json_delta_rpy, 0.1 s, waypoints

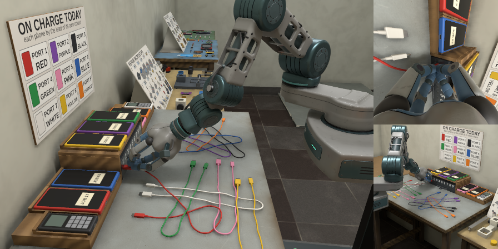R 670 121 52, 76 4 -64, 49 -69 54, 2, tips 0 -10 159, 11 0 158, 0 11 158, -11 0 159. Base. Camera 432 862 530, 11 -90 -42, -99 -12 0

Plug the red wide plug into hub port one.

{"arm": {"position": {"x": 8.3, "y": -1.0, "z": 2.9}, "rotation": {"roll": 0.1, "pitch": -0.9, "yaw": -0.2}, "grip": 0.00, "thumb": {"thumb_x": 0.0, "thumb_y": 9.3, "thumb_z": -4.6}, "index": {"index_x": -9.4, "index_y": 0.0, "index_z": -4.8}, "middle": {"middle_x": 0.0, "middle_y": -8.2, "middle_z": -4.5}, "ring": {"ring_x": 12.5, "ring_y": 0.0, "ring_z": -6.5}}, "base": {"forward": -0.1, "left": 0.0, "turn_left": 0.0}}
